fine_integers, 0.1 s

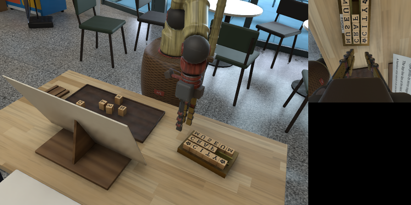R 599 255 104, 0 1 -100, 99 -16 0, 37. Base. Camera 1265 405 668, -75 -30 -59, -42 90 7
59861,25461,10410,-23864,-20266,-83,3725,0,0,0

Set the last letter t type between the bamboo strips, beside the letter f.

59342,19038,10840,-23728,-20509,42,3726,-2,5,0
